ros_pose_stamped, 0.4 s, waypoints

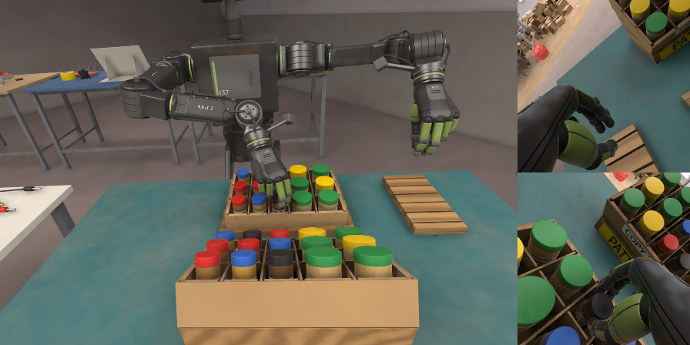R 492 131 878, 1 3 -100, 91 42 3, 29, tips 15 24 124, 24 69 126, 6 67 126, -10 42 56, -22 42 51. L 481 458 1004, 0 -1 -100, -100 0 0, 15, tips 15 -32 124, 24 -62 126, 7 -62 125, -10 -41 66, -21 -39 59. Base. Camera 1088 138 1317, -85 -7 -51, -4 100 -7
right_pose: {position: {x: 0.4919, y: 0.1315, z: 0.8785}, orientation: {x: -0.538, y: -0.843, z: -0.017, w: 0.003}}
right_gripper: {position: 0.0292}
right_thumb: {thumb_x: 0.0155, thumb_y: 0.0239, thumb_z: 0.1243}
right_index: {index_x: 0.0235, index_y: 0.0686, index_z: 0.1256}
right_middle: {middle_x: 0.0059, middle_y: 0.0674, middle_z: 0.1255}
right_ring: {ring_x: -0.0100, ring_y: 0.0423, ring_z: 0.0561}
right_little: {little_x: -0.0219, little_y: 0.0419, little_z: 0.0506}
left_pose: {position: {x: 0.4806, y: 0.4577, z: 1.0043}, orientation: {x: 0.706, y: -0.709, z: 0.001, w: 0.004}}
left_gripper: {position: 0.0149}
left_thumb: {thumb_x: 0.0150, thumb_y: -0.0318, thumb_z: 0.1242}
left_index: {index_x: 0.0240, index_y: -0.0617, index_z: 0.1256}
left_middle: {middle_x: 0.0067, middle_y: -0.0616, middle_z: 0.1253}
left_ring: {ring_x: -0.0102, ring_y: -0.0406, ring_z: 0.0660}
left_little: {little_x: -0.0214, little_y: -0.0388, little_z: 0.0593}
base: {forward: 0.0000, left: 0.0000, turn_left: 0.000}

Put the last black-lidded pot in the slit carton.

right_pose: {position: {x: 0.4910, y: 0.1302, z: 0.8782}, orientation: {x: -0.538, y: -0.843, z: -0.016, w: 0.002}}
right_gripper: {position: 0.0154}
right_thumb: {thumb_x: 0.0155, thumb_y: 0.0229, thumb_z: 0.1243}
right_index: {index_x: 0.0235, index_y: 0.0676, index_z: 0.1256}
right_middle: {middle_x: 0.0059, middle_y: 0.0664, middle_z: 0.1255}
right_ring: {ring_x: -0.0105, ring_y: 0.0418, ring_z: 0.0567}
right_little: {little_x: -0.0214, little_y: 0.0415, little_z: 0.0508}
left_pose: {position: {x: 0.4807, y: 0.4576, z: 1.0042}, orientation: {x: 0.705, y: -0.709, z: 0.001, w: 0.004}}
left_gripper: {position: 0.0148}
left_thumb: {thumb_x: 0.0150, thumb_y: -0.0318, thumb_z: 0.1244}
left_index: {index_x: 0.0239, index_y: -0.0623, index_z: 0.1257}
left_middle: {middle_x: 0.0073, middle_y: -0.0620, middle_z: 0.1244}
left_ring: {ring_x: -0.0103, ring_y: -0.0405, ring_z: 0.0650}
left_little: {little_x: -0.0206, little_y: -0.0390, little_z: 0.0595}
base: {forward: 0.0001, left: 0.0000, turn_left: 0.000}
